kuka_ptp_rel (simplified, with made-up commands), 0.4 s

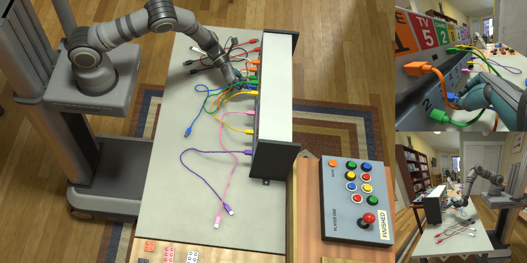R joints -12 61 22 92 77 -71 31, 568 103 86, 81 -1 -58, -1 -100 0, 0, tips 10 33 105, 13 47 106, 5 37 53. Torso joints 583. Base. Camera 491 -824 1262, -6 51 -86, 99 12 0

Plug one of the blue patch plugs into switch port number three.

PTP_REL {A1 -0.08, A2 -1.83, A3 0.25, A4 4.06, A5 -0.11, A6 -0.87, A7 2.46}
SET_thumb({thumb_x -1.9, thumb_y -21.5, thumb_z 5.7})
SET_index({index_x -3.7, index_y 21.9, index_z 6.9})
SET_middle({middle_x 0.0, middle_y -1.0, middle_z 6.2})
SET_base({forward 0.4, left 0.1, turn_left -0.01})
